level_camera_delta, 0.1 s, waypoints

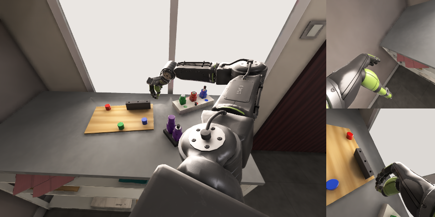R -43 453 625, 0 100 1, -62 -1 79, 8, tips 15 34 124, 24 56 125, 7 59 125, -10 42 59, -22 40 54. L -547 337 73, 0 100 0, 89 0 -46, 96, tips 15 12 123, 21 -106 124, 4 -106 125, -13 -107 122, -28 -104 102. Base. Head -63 41. Camera 569, 0 66 75, 100 0 0

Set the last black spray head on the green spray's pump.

R522497504500491500492t500507498i499497499m500497499r500500500l501500501 L500500500500500500500 B500500500 E500500
